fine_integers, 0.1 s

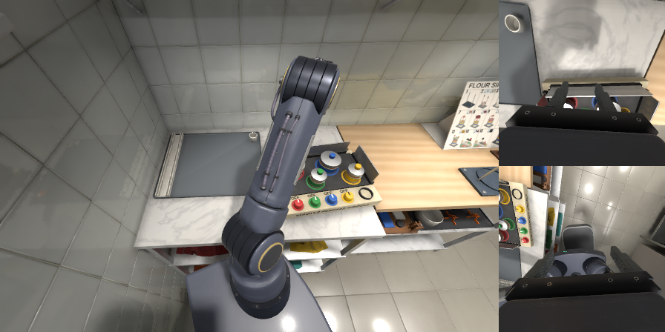R 369 -79 463, 0 0 -100, 0 -100 0, 110. L 439 563 178, 0 0 -100, 94 -33 0, 51. Base. Head 68 52. Camera 1 71 718, 23 57 -79, 93 -38 0
36893,-7907,46338,31409,0,-38,11000,43863,56299,17812,25608,18149,-57,5133,0,0,0,11864,9089

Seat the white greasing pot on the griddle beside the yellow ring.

36875,-7916,46343,31413,5,-17,11000,40162,60419,17509,25823,17907,-17,5133,5,4,-2,11842,9082
